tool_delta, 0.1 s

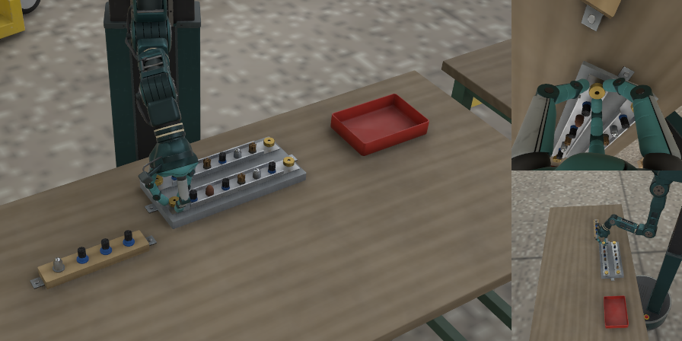R -127 1185 1369, 0 100 0, -46 0 89, 25, tips 0 -22 152, 17 10 152, -18 11 153. Base. Camera 1229, 2 63 78, 100 -4 0

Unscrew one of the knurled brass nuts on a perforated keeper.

R500500501500500503497t500499500i496498500m499500500 B500500500
